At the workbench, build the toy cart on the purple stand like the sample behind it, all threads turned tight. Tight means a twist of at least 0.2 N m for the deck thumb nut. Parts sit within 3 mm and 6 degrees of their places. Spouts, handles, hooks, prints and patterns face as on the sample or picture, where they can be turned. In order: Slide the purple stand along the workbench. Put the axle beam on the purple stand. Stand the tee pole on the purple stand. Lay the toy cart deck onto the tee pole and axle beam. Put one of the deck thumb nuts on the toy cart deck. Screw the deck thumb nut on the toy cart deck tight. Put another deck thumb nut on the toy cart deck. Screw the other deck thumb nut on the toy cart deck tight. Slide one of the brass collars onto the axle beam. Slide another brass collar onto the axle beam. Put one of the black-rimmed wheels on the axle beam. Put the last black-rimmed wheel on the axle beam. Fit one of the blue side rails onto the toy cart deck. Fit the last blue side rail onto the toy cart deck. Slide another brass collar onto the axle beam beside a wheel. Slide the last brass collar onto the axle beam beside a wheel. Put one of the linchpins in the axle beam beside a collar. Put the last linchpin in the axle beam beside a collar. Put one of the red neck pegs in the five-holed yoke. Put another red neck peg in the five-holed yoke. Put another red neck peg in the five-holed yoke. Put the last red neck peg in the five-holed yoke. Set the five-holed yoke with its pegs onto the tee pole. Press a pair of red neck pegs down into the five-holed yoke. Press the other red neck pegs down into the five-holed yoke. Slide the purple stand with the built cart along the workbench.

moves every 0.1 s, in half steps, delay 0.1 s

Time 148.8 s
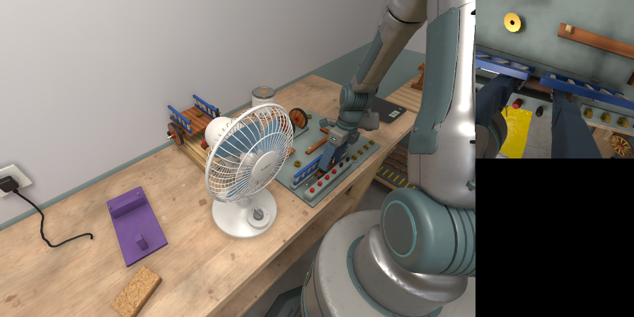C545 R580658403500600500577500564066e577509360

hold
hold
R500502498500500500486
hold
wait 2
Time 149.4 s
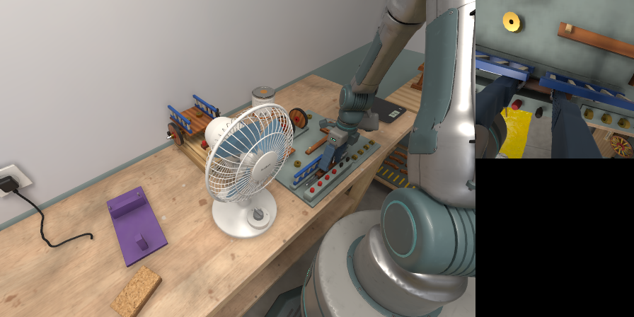C545 R580659403500600500577500564058e577510360

hold
R501500496500500500492
hold
hold
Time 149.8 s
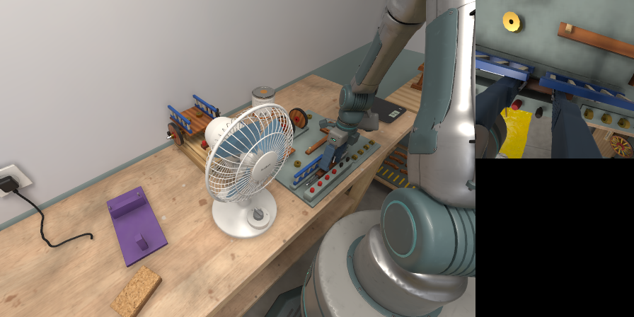C545 R580658403500600500577500564057e577510360

hold
R501484496
R501464494
R503444495
R501432496
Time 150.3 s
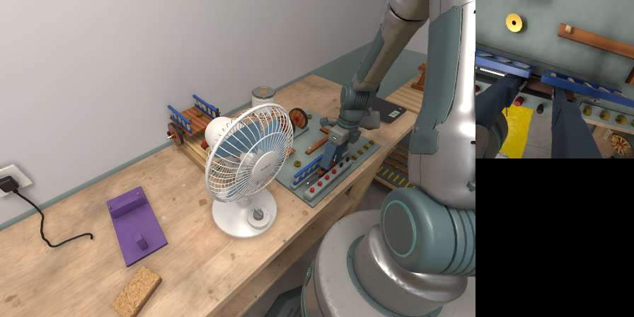C545 R581656403500600500577500564057e577508358

R498428500500498500500
R489430502500492500500
R466426515500474500500
R438418529500456500500
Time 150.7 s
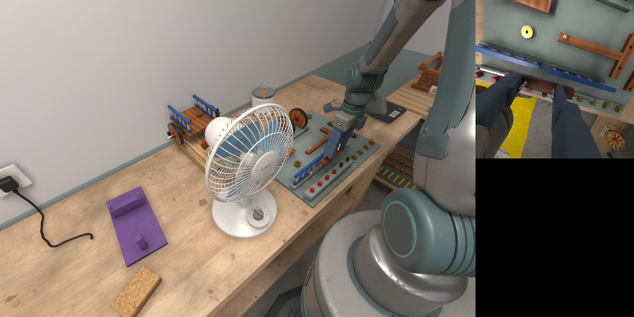C545 R580641402500600500575500566057e576500347

R414412542500440500500
R405414546500432500500
R398418542500430502500
R393422537500428502500
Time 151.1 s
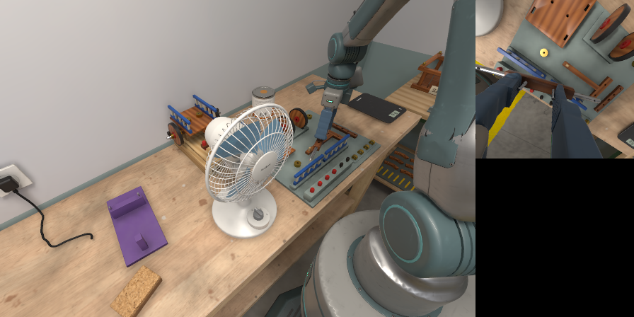C545 R564623410501600500545499589057e568496340

R387428527500426502500
R383432518500426502500
R379436507500428502500
R377438499502430502500
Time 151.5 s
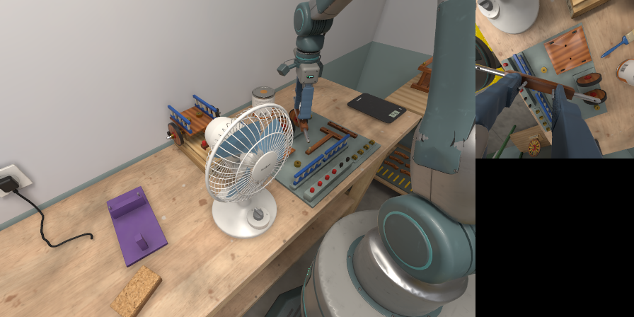C545 R541608416501600500494500600057e560496337

R373444491500430502500
R372448485500430502500
R373452481500430502500
R374452477499432504500
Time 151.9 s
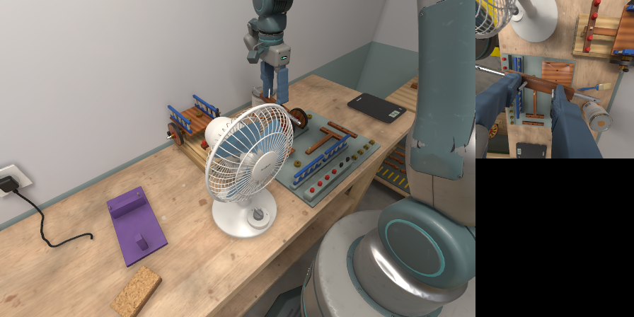C545 R515596415502600500446501584057e552496336

R370456474499434504500
R369462470500436502500
R369472464500436502500
R370478460500438502500
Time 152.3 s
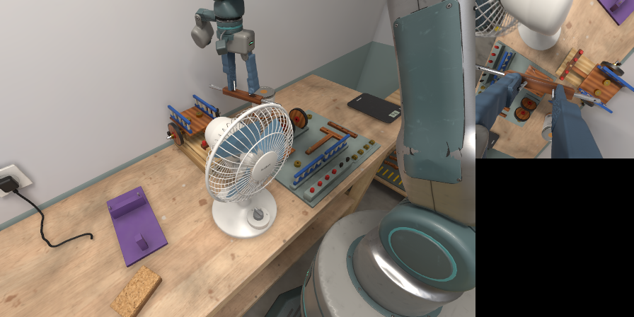C545 R492587411501600501416500555057e542499335

R371490454500440502500
R372500450500444502500
R375514445500448502500
R378526439500454502500
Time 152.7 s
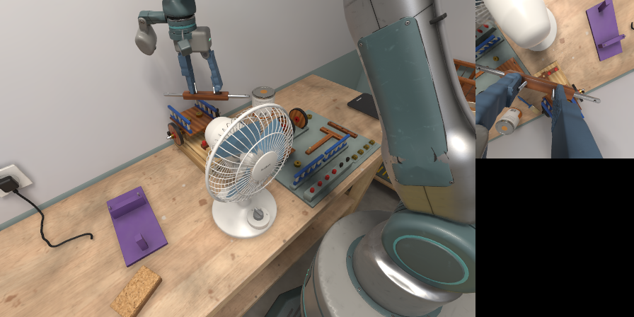C545 R462583401501600501400501508057e529504335

R384538434500458502500
R390548434500464502500
R397560431500470502500
R403570429500474502500
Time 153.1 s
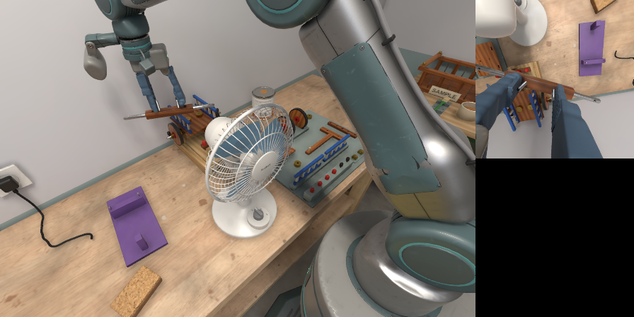C545 R440588390500600501402501480057e514513334

R408576428500476502500
R412578428500478502500
R414582429500480502500
R416586429500482500500
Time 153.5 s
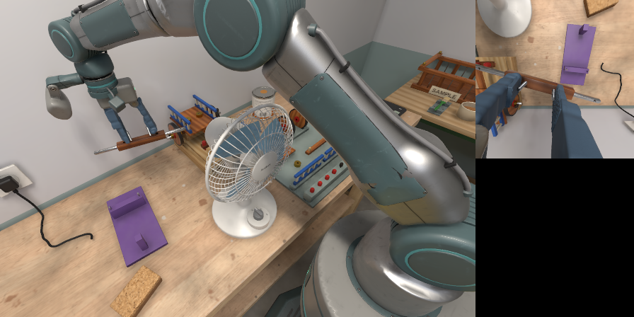C545 R418604373500600501408500460057e501523331

R419590432500482500500
R426594438500484502500
R449592455500488502500
R471588475500492502500
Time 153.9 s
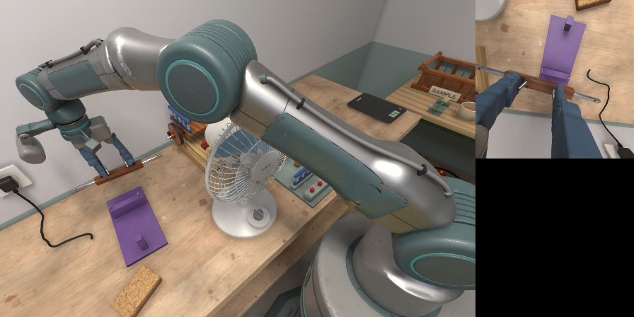C545 R403620361501600501414501449057e487539326

R490572491
R500556498
R504540501
R504530501
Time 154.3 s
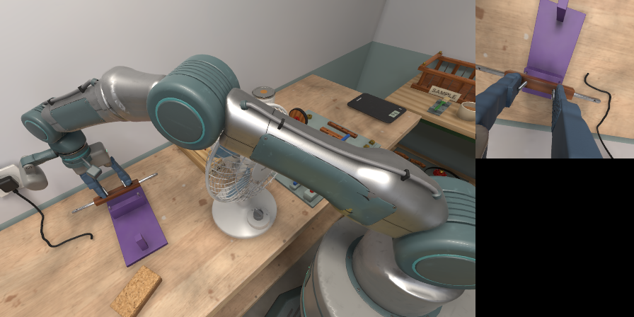C545 R396638355500600500417500445057e483548325

R504516501
hold
hold
hold
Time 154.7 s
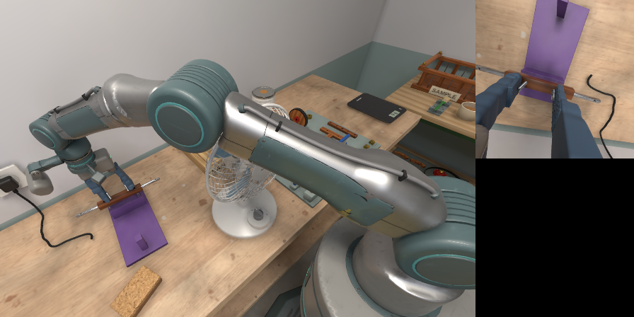C545 R397642356500600500416500445057e482549326

R502500500
hold
hold
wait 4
R506498501
